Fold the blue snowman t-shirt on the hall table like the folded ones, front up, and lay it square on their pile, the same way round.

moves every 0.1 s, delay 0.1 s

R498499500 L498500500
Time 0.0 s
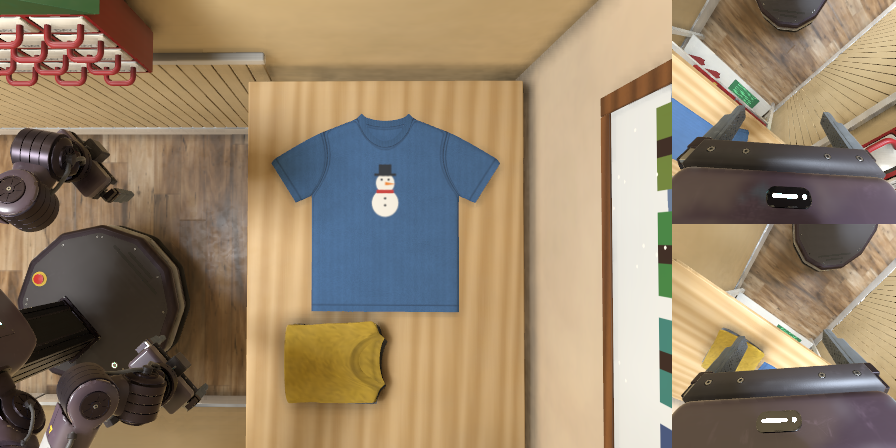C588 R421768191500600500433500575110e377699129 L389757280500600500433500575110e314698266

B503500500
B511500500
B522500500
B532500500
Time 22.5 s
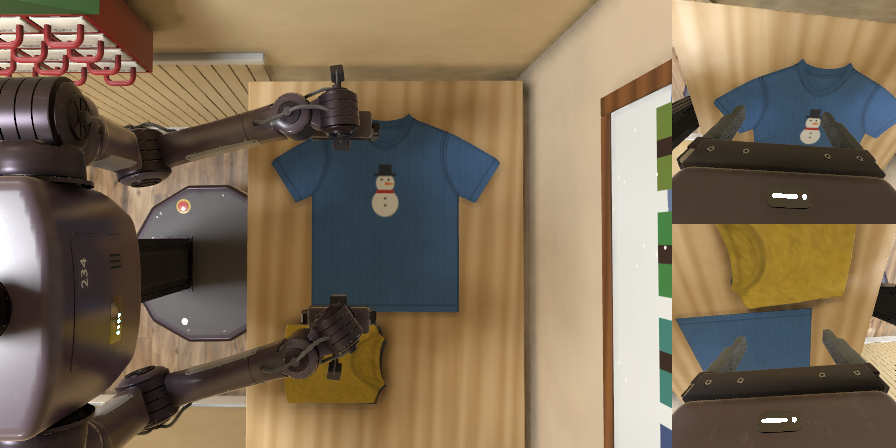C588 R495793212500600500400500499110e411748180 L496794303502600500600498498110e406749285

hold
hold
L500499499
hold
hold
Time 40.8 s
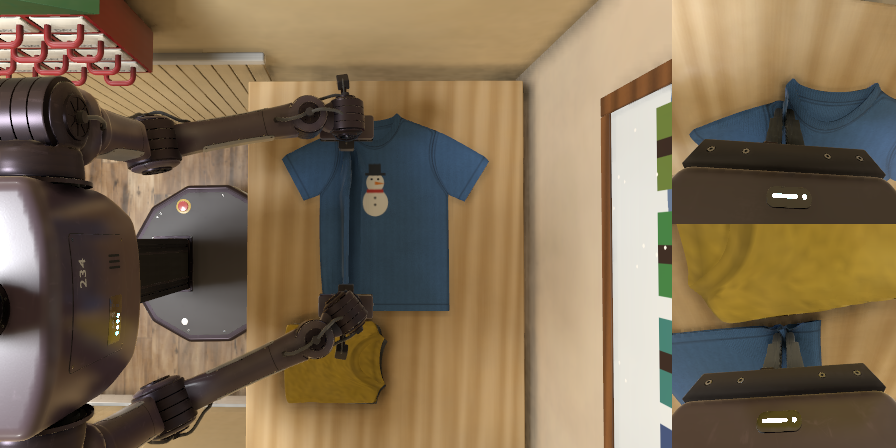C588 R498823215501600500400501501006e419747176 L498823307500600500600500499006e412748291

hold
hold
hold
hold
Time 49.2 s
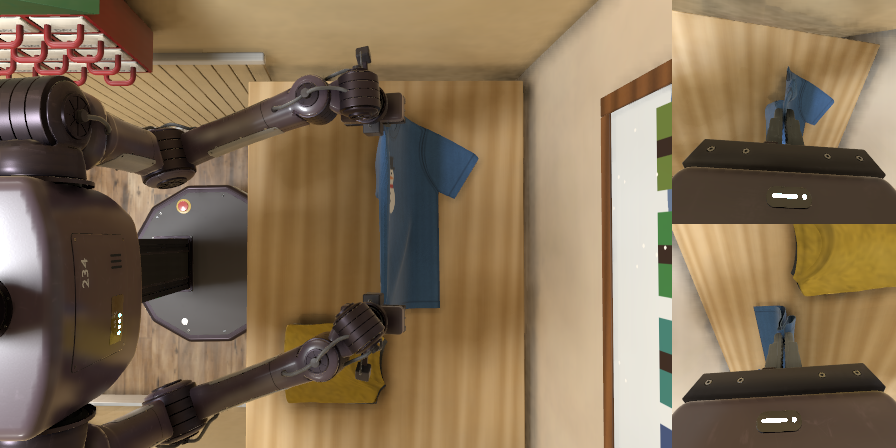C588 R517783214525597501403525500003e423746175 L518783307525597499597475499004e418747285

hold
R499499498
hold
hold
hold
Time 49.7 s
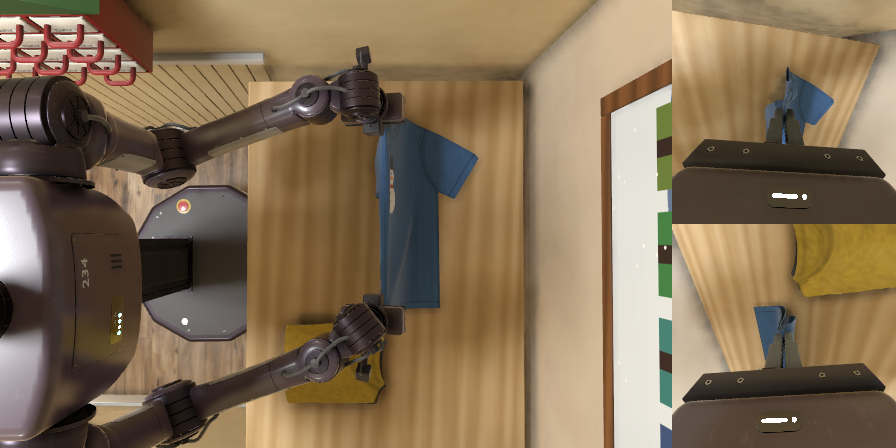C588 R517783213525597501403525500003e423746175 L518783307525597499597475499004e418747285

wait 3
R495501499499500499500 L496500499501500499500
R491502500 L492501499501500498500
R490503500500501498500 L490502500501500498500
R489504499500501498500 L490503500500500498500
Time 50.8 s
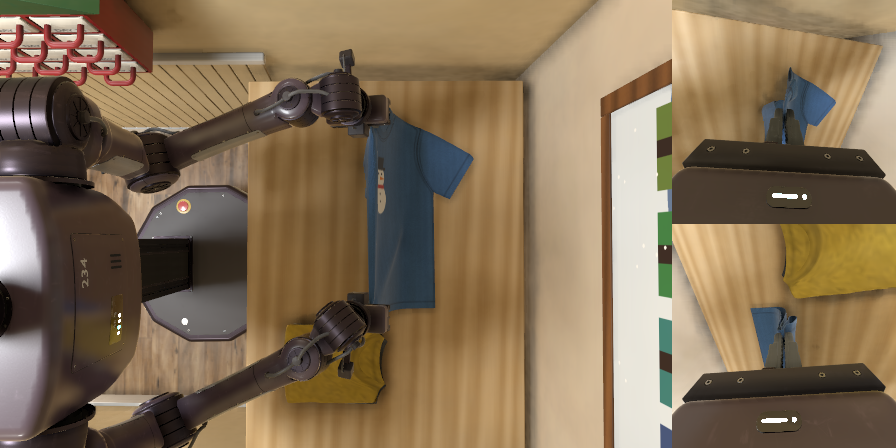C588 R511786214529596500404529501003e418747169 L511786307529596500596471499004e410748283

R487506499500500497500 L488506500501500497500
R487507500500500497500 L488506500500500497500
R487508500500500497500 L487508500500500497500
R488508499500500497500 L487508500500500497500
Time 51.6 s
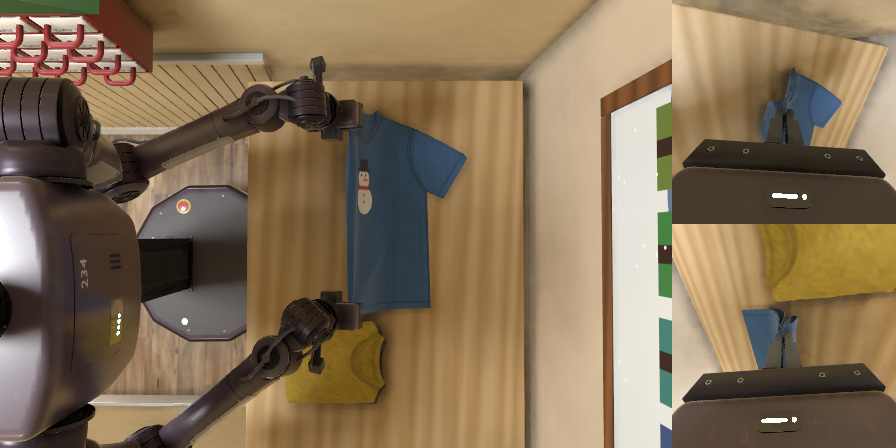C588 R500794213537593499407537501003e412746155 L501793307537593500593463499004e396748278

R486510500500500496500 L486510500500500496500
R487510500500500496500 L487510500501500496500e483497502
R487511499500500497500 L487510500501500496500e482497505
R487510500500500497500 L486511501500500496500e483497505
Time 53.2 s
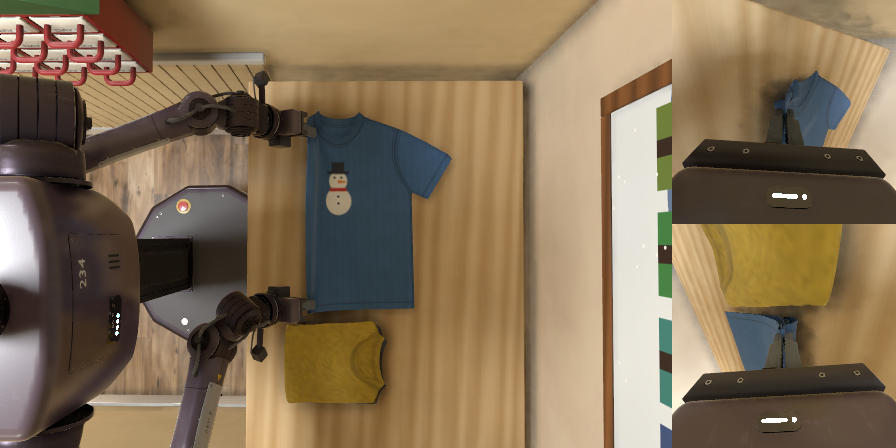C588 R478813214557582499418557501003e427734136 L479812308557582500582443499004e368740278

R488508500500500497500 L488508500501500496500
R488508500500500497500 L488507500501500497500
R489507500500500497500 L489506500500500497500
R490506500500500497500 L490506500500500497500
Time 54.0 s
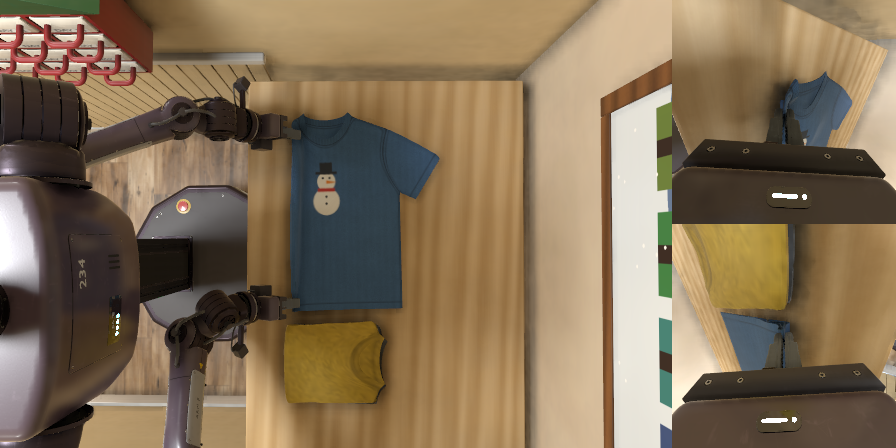C588 R469820214563577500423563501003e428737141 L470819307564577500577436499004e361736277

R495502500 L495502500
hold
R500500499500500499500
R500499499
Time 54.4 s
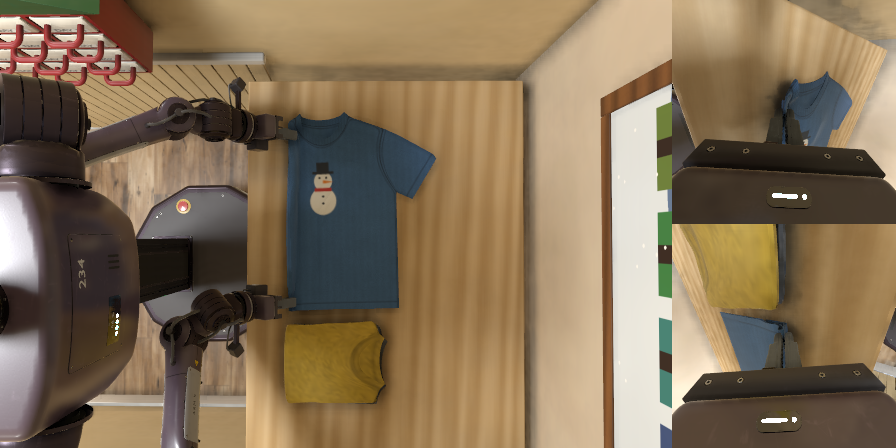C588 R468820214564577500423564501003e427737142 L468820307564577500577436499004e361736277

R499499500
hold
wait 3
L499500501
hold
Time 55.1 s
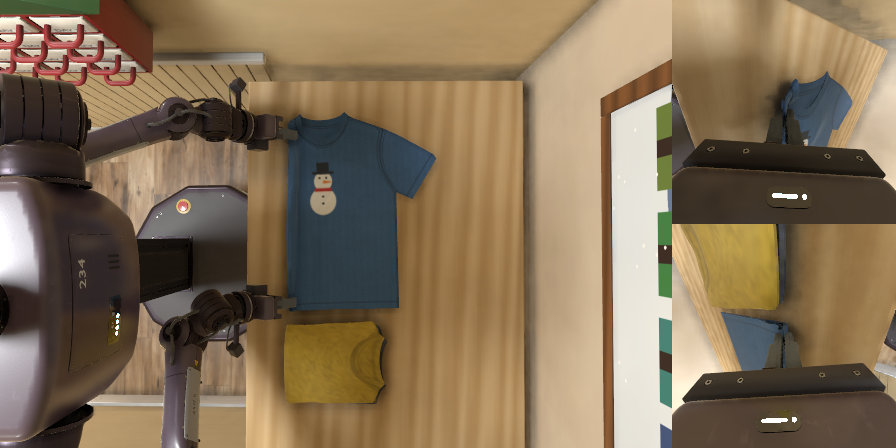C588 R468820214565576500424565500003e427737142 L468820307564577500577436499004e361736277

hold
hold
R500499500500500500519 L500499500499499499518
L500498500
R501498499 L500498500
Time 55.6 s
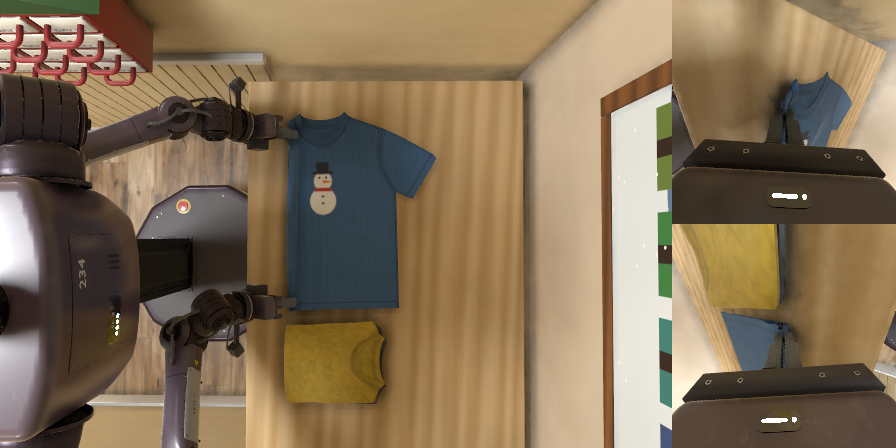C588 R468820214564577500423564500003e427737142 L469820308564576500576436500004e361736277

R501498499 L501498500
R501498500 L502498500
R501498500 L502498499
R502497500 L501498499
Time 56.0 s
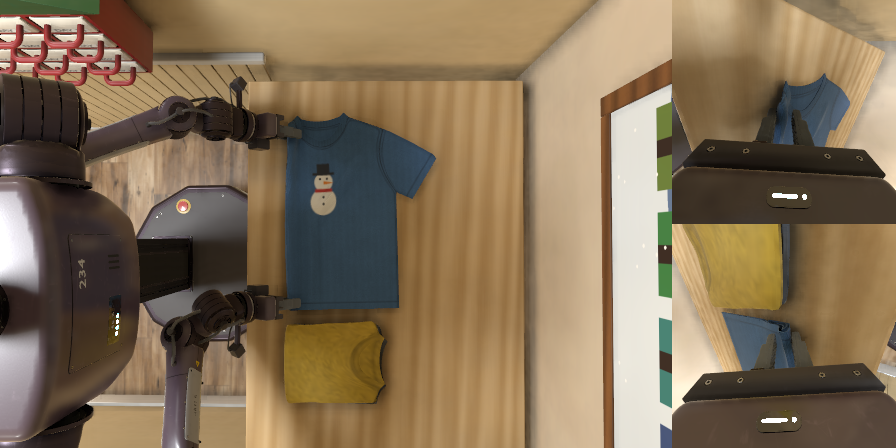C588 R469819214564576500424564500022e428737142 L469819308565576500576435500022e361736277

L500497500
R499498500
R498498500 L498498500
R496496500 L496496499
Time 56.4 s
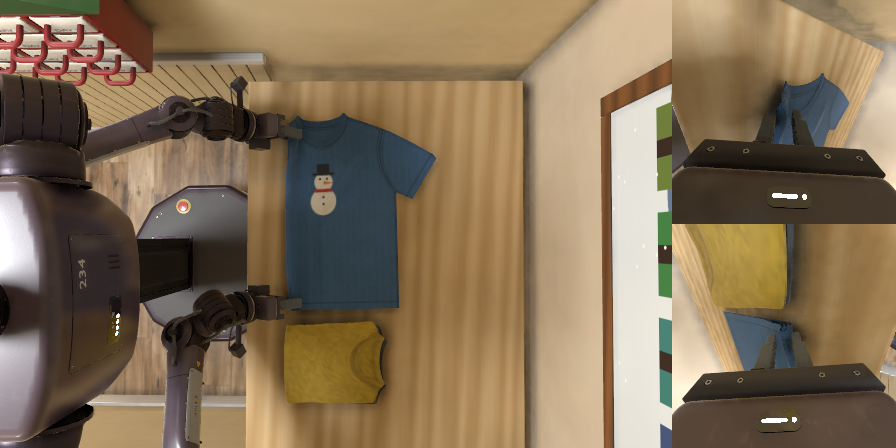C588 R469819214564577500423564500022e428737141 L470819308565576500576435500022e361736277

R493494499 L493493499
R490492500 L490492500
R489490500 L489491500e493494495
R489489500 L488490500e492493494
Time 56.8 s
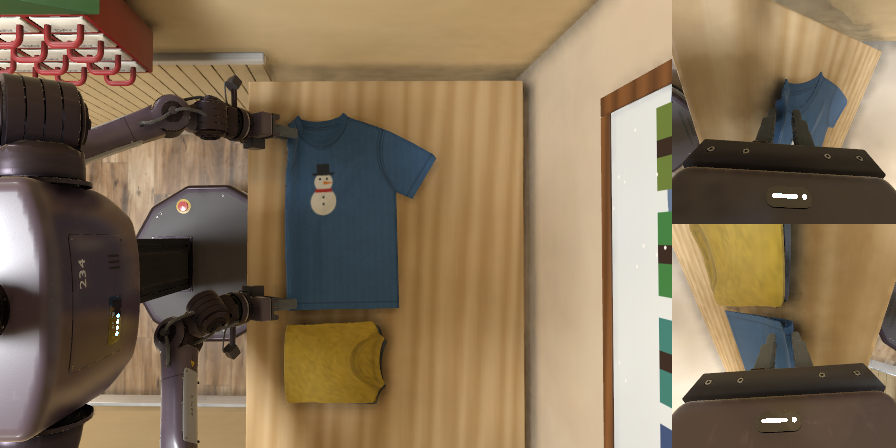C588 R466816214564577500423564500022e428737141 L467816308565576500576435500022e359734277

R489489500500500501504 L489488500500500500504e492493496
R492488500500500502500 L492488500500500502500
R495487500500500503509e506496498 L496487500500500504509
R498487500499500505500 L498487500500500505500
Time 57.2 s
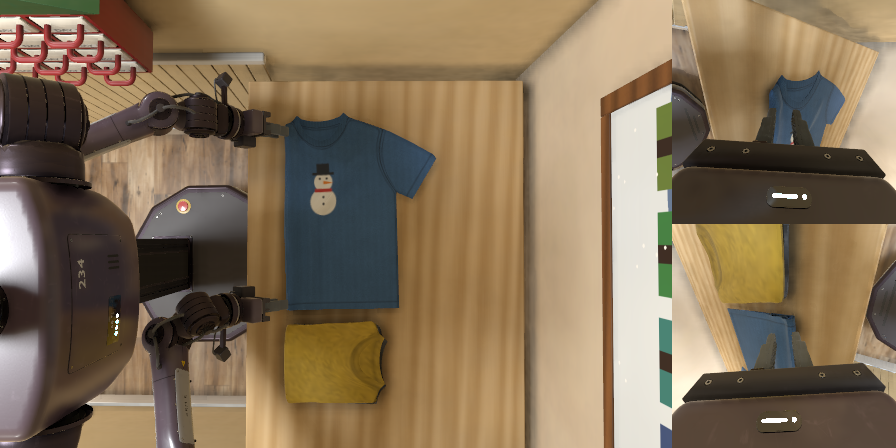C588 R462811214563578500422563500022e429736141 L463811308563578500578437500022e355731274

R500487500500500506515 L500487500500500506514
R504487501500501507500 L504487499500500507500
R509487501500501508507 L509487500500500508507
R515488501500500509500 L515488500500500509500
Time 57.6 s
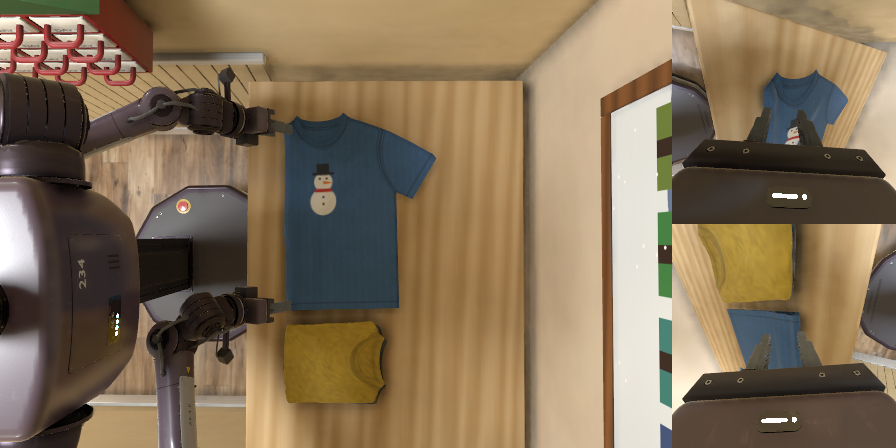C588 R463805214554584499416554501043e430734137 L464805307555584500584445500043e355731275

R519490501500499509504e464504487 L519490500499500509504
R520493500500499509500e458510498 L519493500499500509500
R519496499500500509504e456517513 L519497500500500510504
R520498499500500509500e459521527 L520499500500500510500
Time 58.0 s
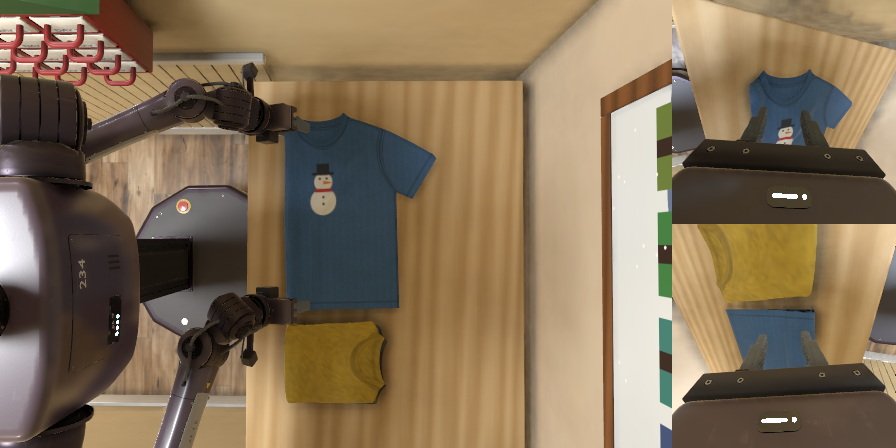C588 R472802214542591499409542500052e417735134 L472802307543590499590457500052e365738280

R522500498500500509503e467521536 L521499501500500509503
R523500498500500509500e478518541 L522499501500500509500
R523500498500501509500 L522499500500500509500
R523499499500501508500 L522499499500501508500
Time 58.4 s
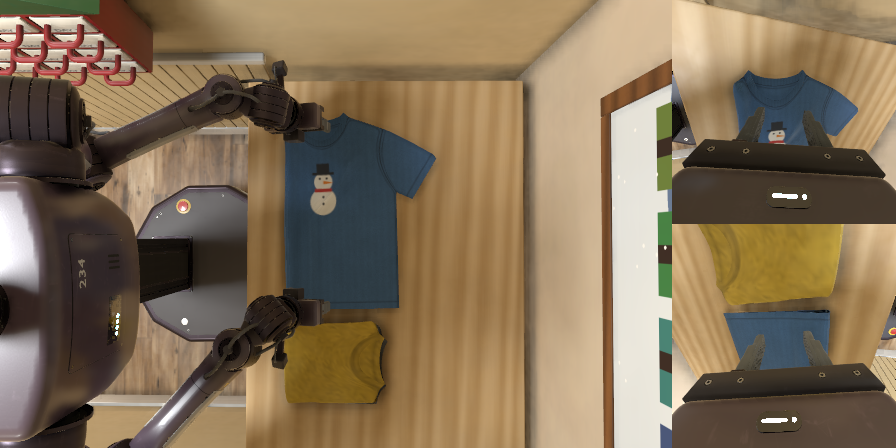C588 R482802214528596499404528500055e402744149 L482801308529596500596471500055e381745282

R521499499500500507500 L521500499500501508500
R520500499500500507500 L520500500500500508500
R520501500500500507500 L519500500500500507500
R518503500500500506500 L518502499500500506500
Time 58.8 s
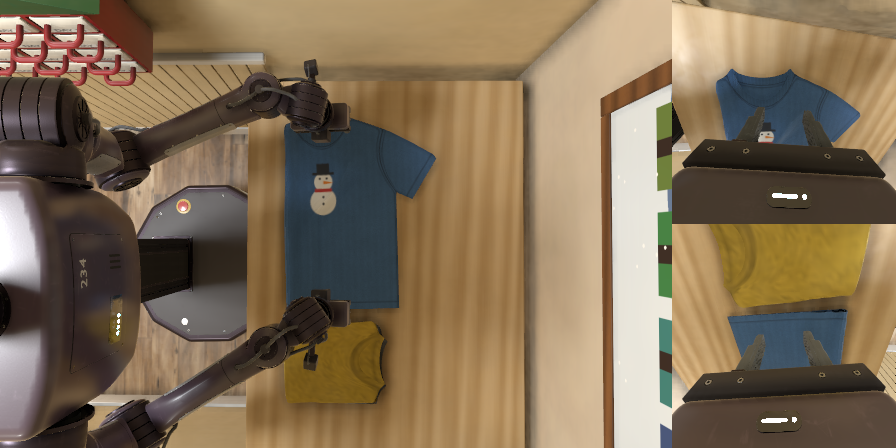C588 R492802214516599500401516500055e404748165 L492802308517599499599483500055e397748284

R517505500500500506500 L518505499500500506500
R516507499500501506500 L516507500500500506500
R515507500500500505500 L515507500500500505500
R514507500500500504500 L514507499501500504500
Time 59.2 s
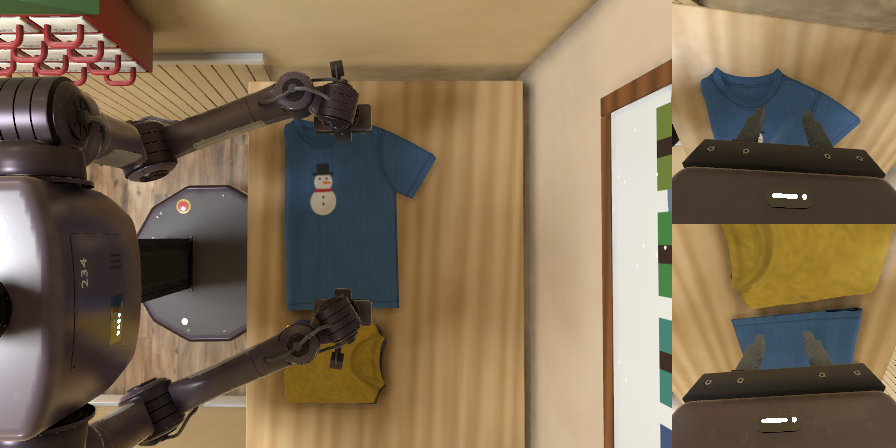C588 R500806214505600500400505501055e415748176 L501805308506600499600494499055e411748289

R513507499500500504500 L512507499500500504500
R511507499500500503500 L511507499500500503500
R509506499500500502500 L509506499500500503500
R504503499500500501500 L504503500
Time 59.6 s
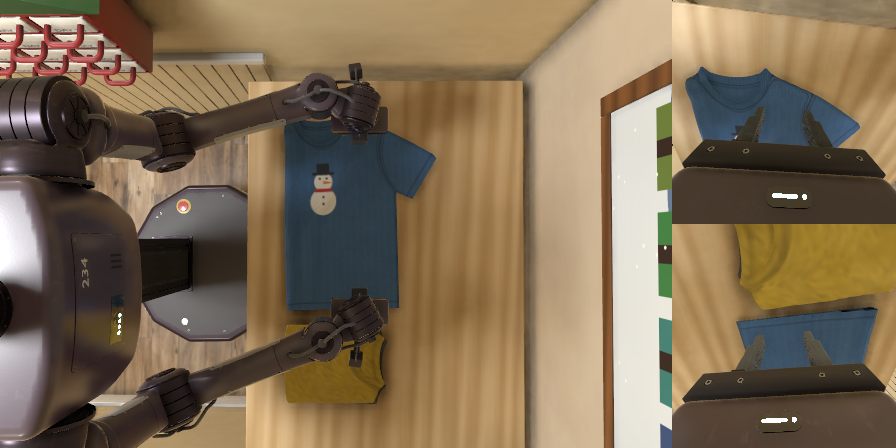C588 R505809214500600499400500501055e421746179 L506809308501600500600499500055e417747292

R501500499
L499498499
hold
hold
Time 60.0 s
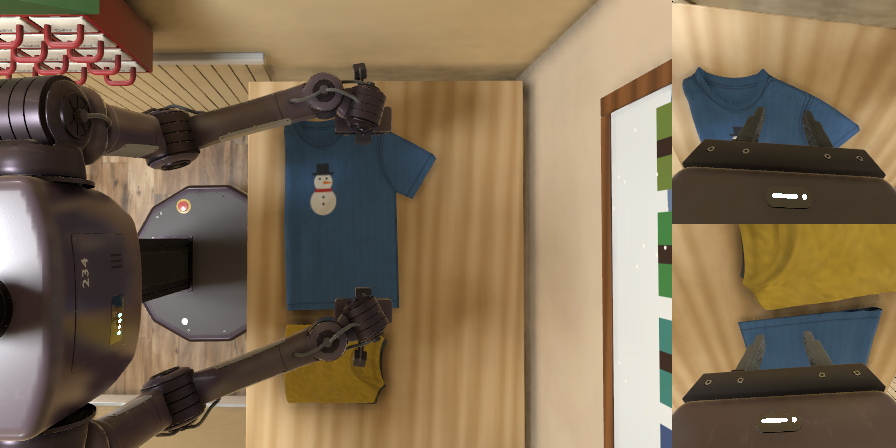C588 R506809214500600499400500501055e422746180 L507809308500600500600500500055e420746292

hold
hold
L499499498
hold
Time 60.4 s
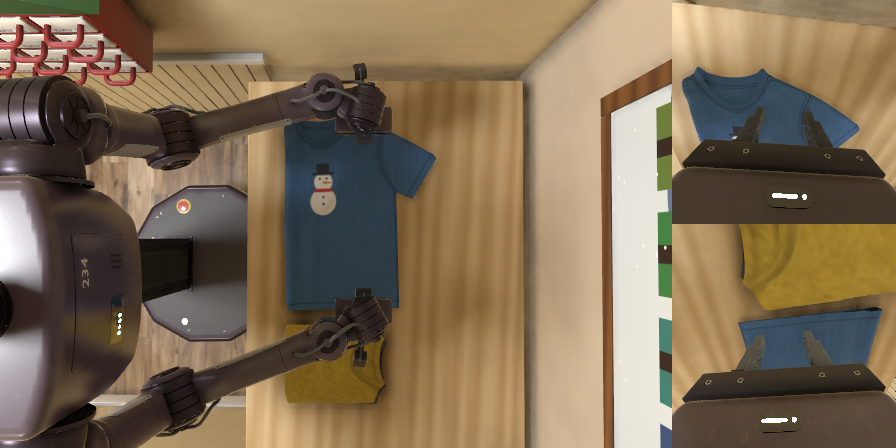C588 R506809214500600499400500501055e422746180 L507809308500600500600500500055e420746293

L499499499
hold
hold
R499503500 L499503499
R500507501 L499507499
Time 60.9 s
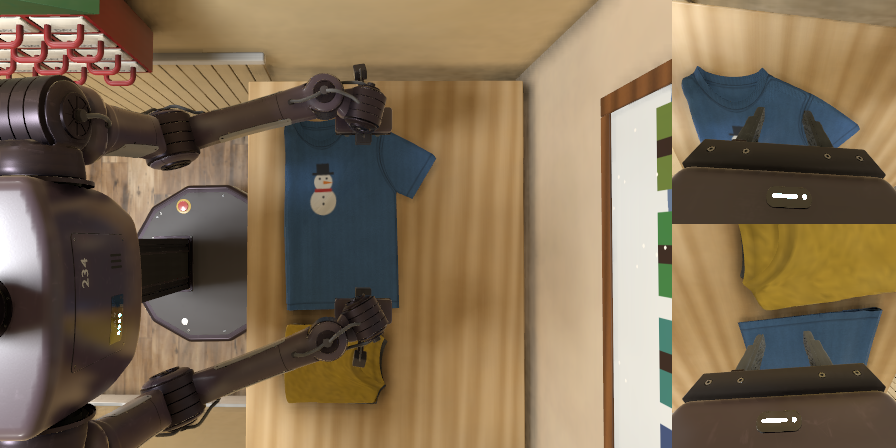C588 R506809214500600499400500501055e422746180 L507809307500600500600500500055e420746292

R501510502 L498509500500499500500
R501511502501499500500 L498511500
R501512502 L499512500
R501512502 L499512500501499500500
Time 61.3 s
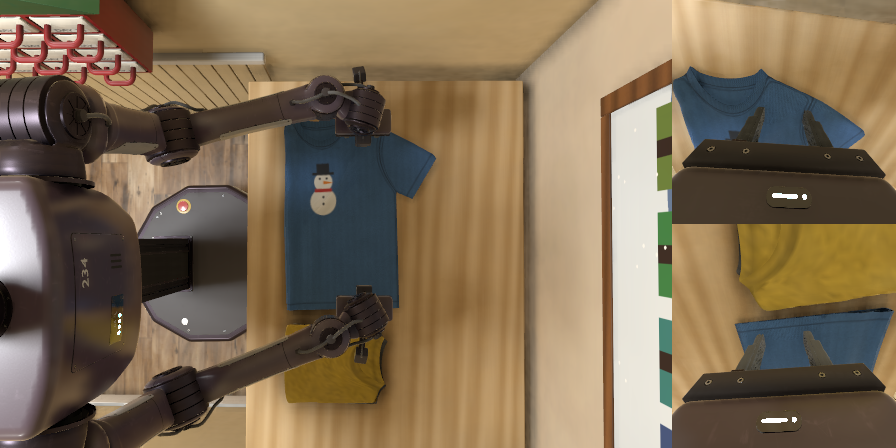C588 R507814215499600500400499500055e424746181 L507814308500600499600500500055e420746294

R501512502 L499512500
R500511502 L499512499
R500509502500499500500 L499510500
R501507501 L499507500
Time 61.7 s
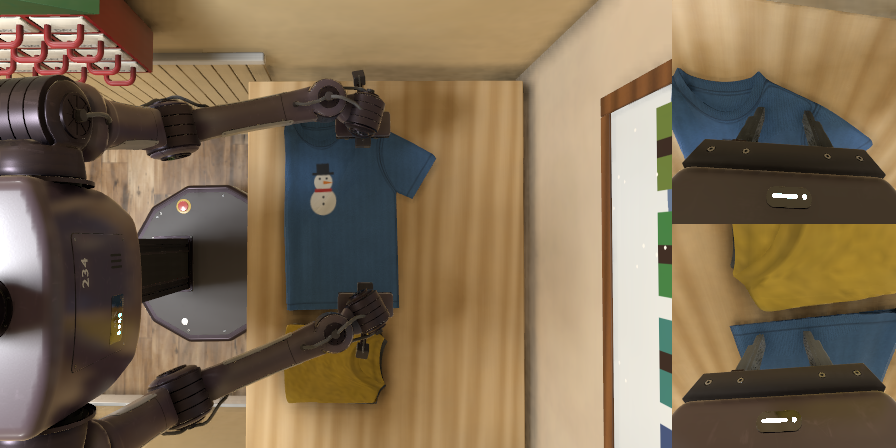C588 R508820216499600500400499500055e426745181 L507820308500600500600500501055e420746296

R500504500 L498503499
L499500499
hold
hold
R499502499 L499501499
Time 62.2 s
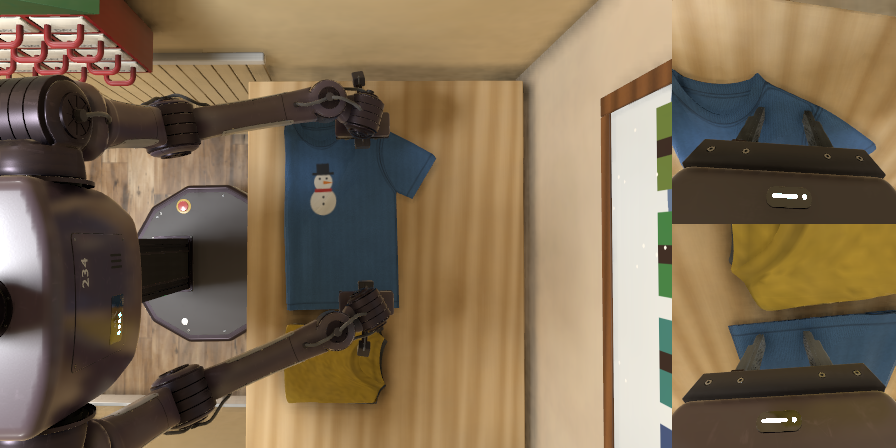C588 R508821216499600500400499499055e427744182 L507822308500600500600500501055e420746297

R499504499 L499503499
R499503499 L499503499
R499502499 L499502499
L499501499
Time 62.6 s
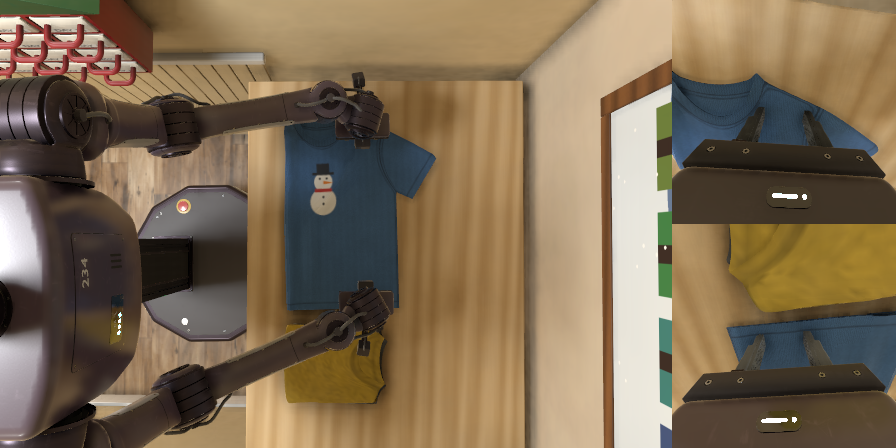C588 R508823216500600500400500499055e428744182 L507823308500600500600500501055e421745298

hold
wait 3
R499502499
R499502499501500500496 L499501499500500500496
hold
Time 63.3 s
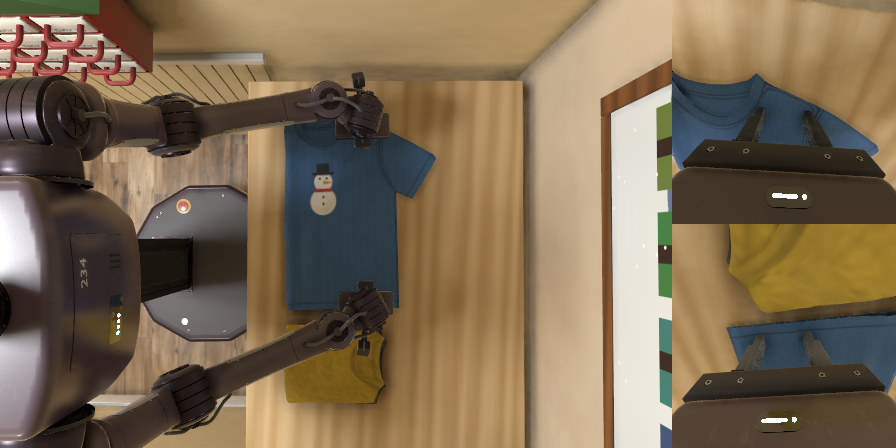C588 R508823216500600500400500499055e428744182 L507823308500600500600500501055e421745298

R499502499500500500500
hold
hold
hold
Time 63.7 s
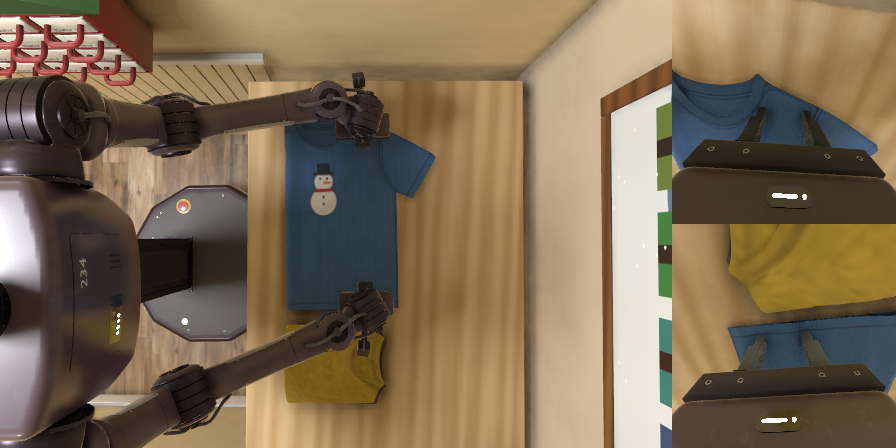C588 R508823216500600500400500499051e428744182 L507823308500600500600500501051e421745298

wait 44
R498502499500500500495 L499501499500500500495
L498501499
R497502499500500500490 L497501499500500500490
R496502499 L496501499
R495502499500500500490 L495501499500500500490
R495502499 L496501499500500500495
R495502499500500501495 L496501499500500500493
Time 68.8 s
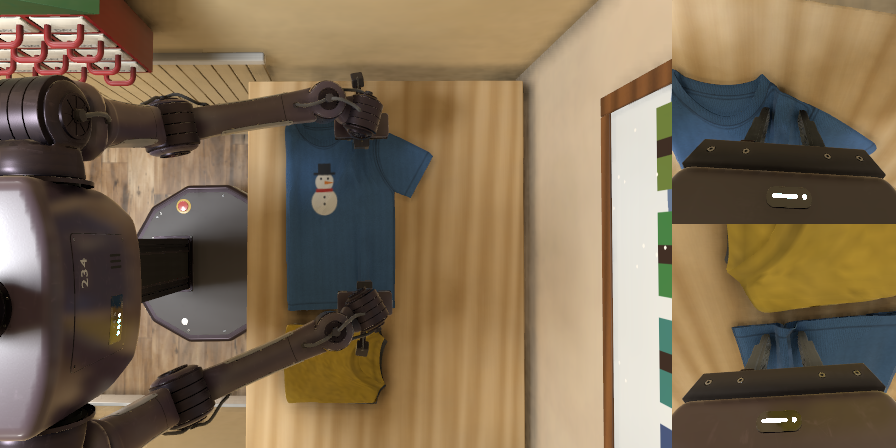C588 R507823216500600501400500499039e426745181 L506823308500600500600500501038e420746297

L496501499
R496502499500500500496 L496501499500500500496
R495502499 L496501499
R495502499500500500495 L496501499500500500495
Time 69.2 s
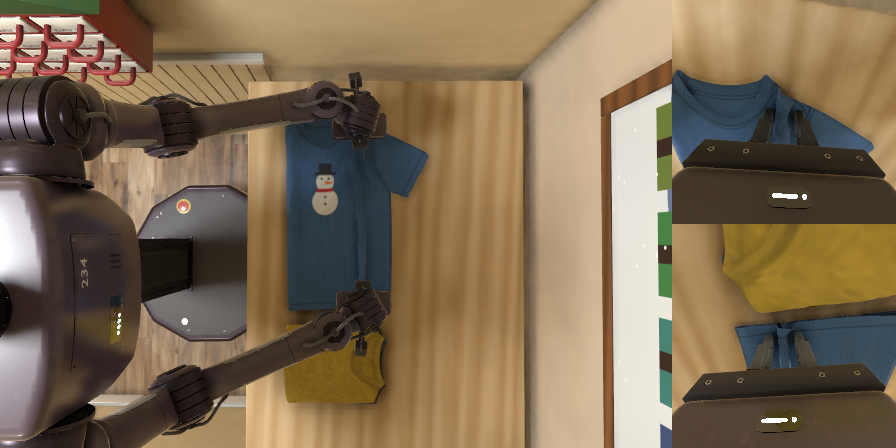C588 R506823216500600501400500499030e425745181 L505823308500600500600500501030e419746297

R495502499 L495501499
R496502499500500501496 L495501499500500500496
R496502499
R496502499500500500496 L496501499500500500496
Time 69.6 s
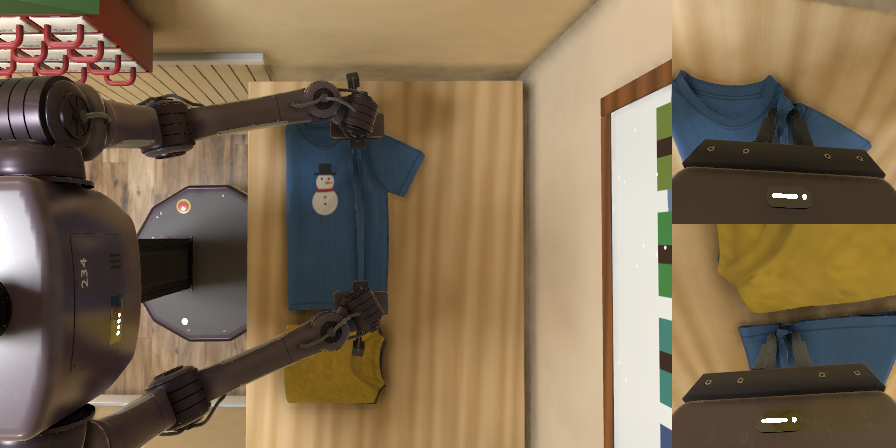C588 R506823216500600501400500499021e425745181 L504823308501600500600499501021e418746297

R495502499 L496501499
R495502498500500501495 L496501499500499500495
R495502498 L496501499
R495502499500500500497 L496501500500500501497
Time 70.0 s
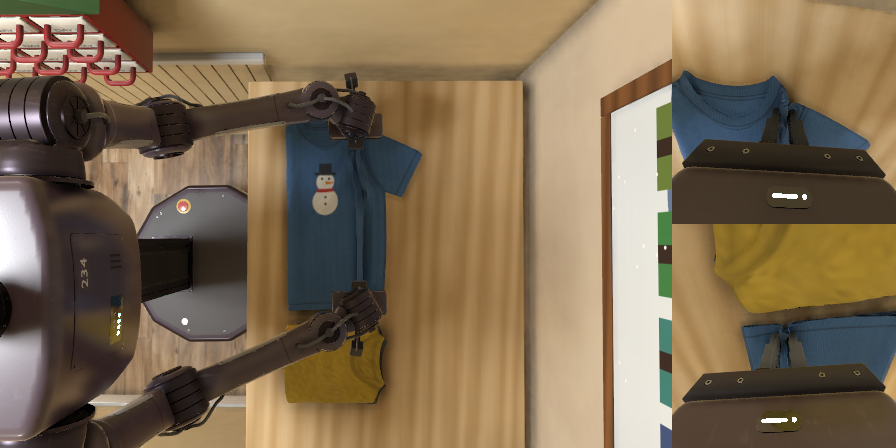C588 R505823216500600501400500499013e424745181 L503823308501600500600499502012e417746297

R495502499 L495501500
R495502499500500501497 L495501499500500500497
hold
R496502499 L496502499
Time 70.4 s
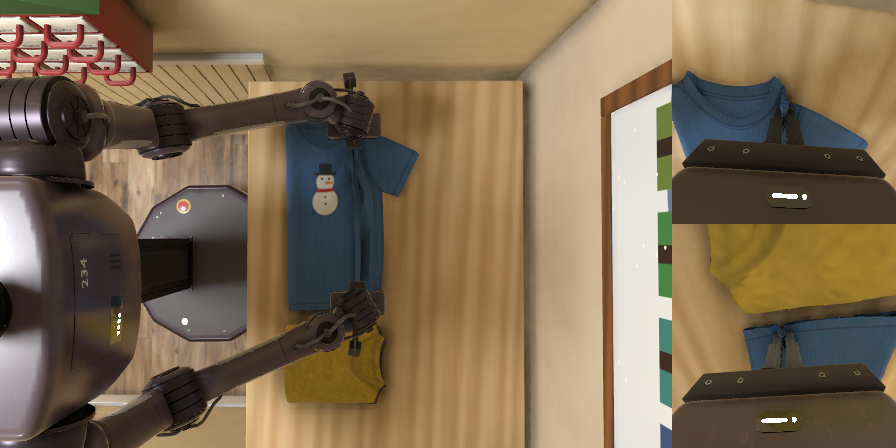C588 R504823216500600501400500499005e423746180 L502823308501600500600499501005e416747297

R495502499 L496502499
R495502498 L495501499
R495502498 L495502500
R495502498 L495502500
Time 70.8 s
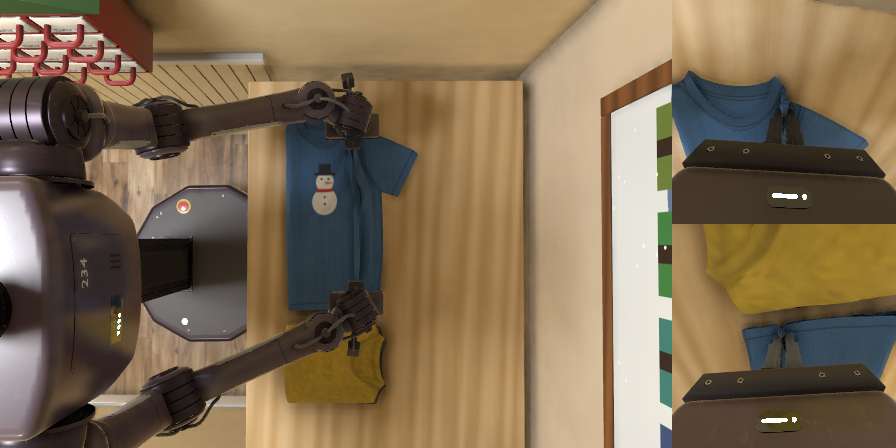C588 R503823216500600501400500499005e422746180 L501823308501600500600499501005e415747297

hold
R497502499
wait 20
R497501499 L497501499
L497500499
R498500499 L497499499
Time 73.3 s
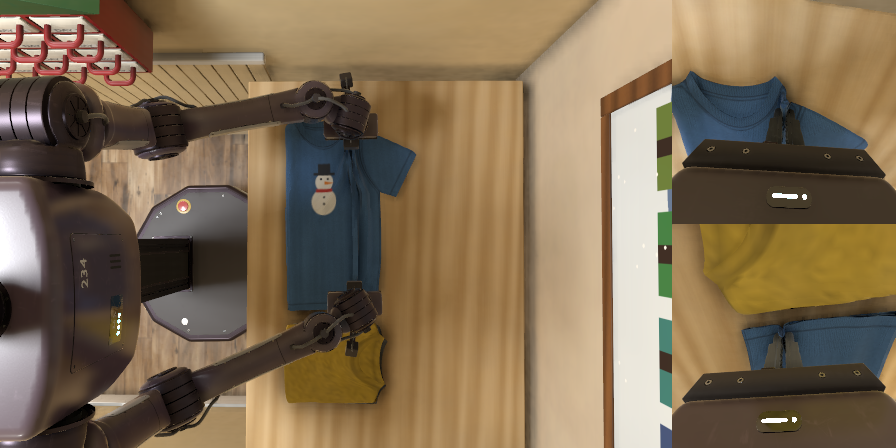C588 R502823216500600501400500499005e422746180 L501823308501600500600499501005e415747297

R498499499
L499499500
L499499500
hold
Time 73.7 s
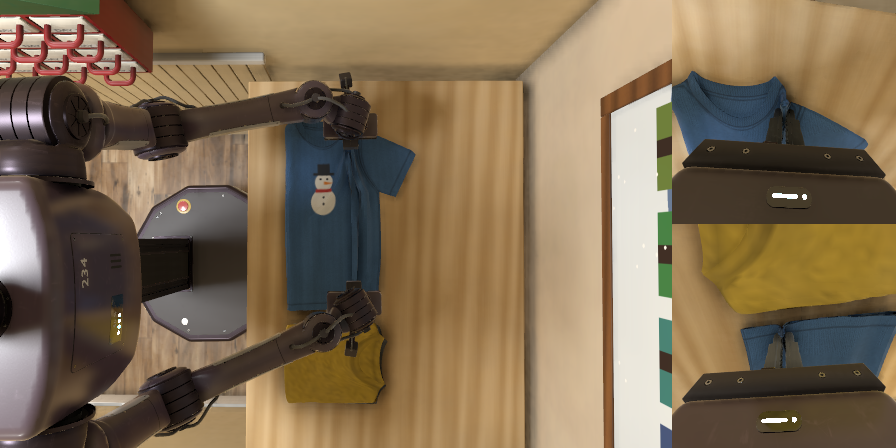C588 R502823216499600501400499499005e421746180 L500823308500600500600500501005e414747296

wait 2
L499499499
Le505498507
Le507497512
Le508496514
Le509495515
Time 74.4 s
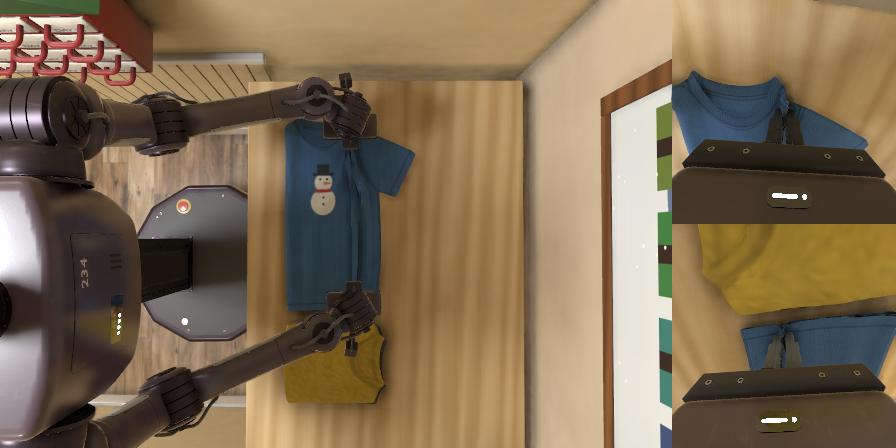C588 R502823216499600501400499499005e421746180 L500823308500600500600500501005e415746299

Le510494516
Le511493517
Le511493517
Le511492517
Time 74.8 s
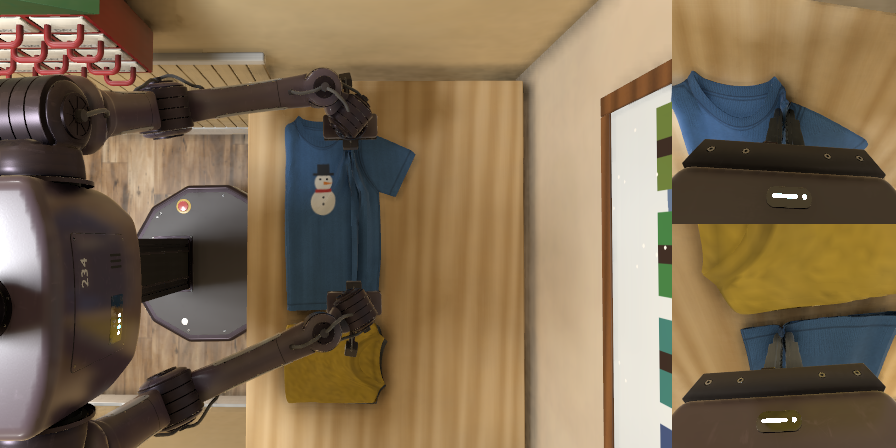C588 R502823216499600501400499499005e422746180 L500823308500600500600500501005e418744306

Le512490518
Le513489519
L500499499e513489518
Le513488517
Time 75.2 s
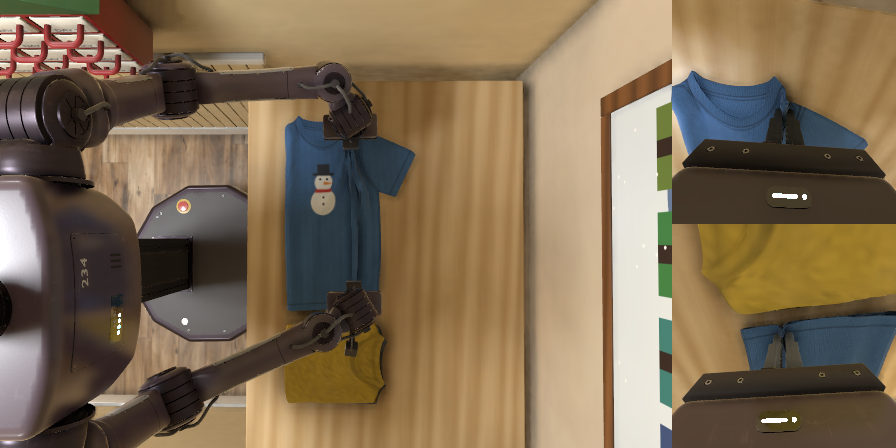C588 R502823216499600501400499499005e422746180 L500823308500600500600500501005e422740314

Le513487517
Le513486516
Le513486515
Le513485514
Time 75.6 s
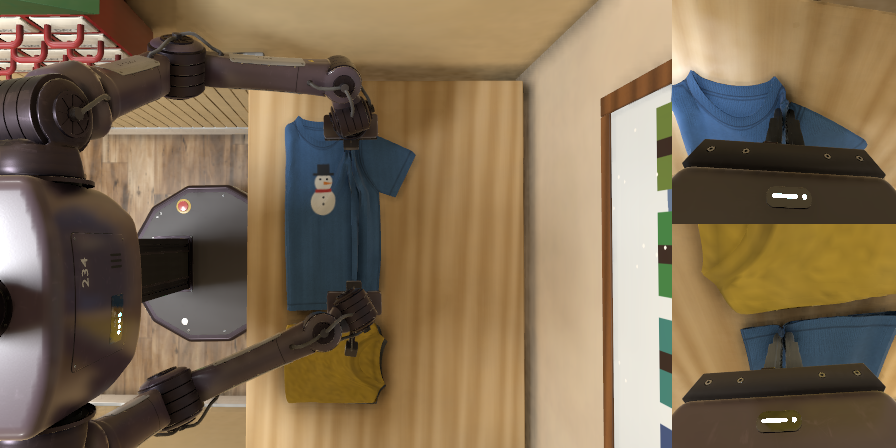C588 R502823216499600501400499499005e421746180 L501823308500600500600500502005e427735322

Le513485513
Le513485511
Le514485510
Le514484509
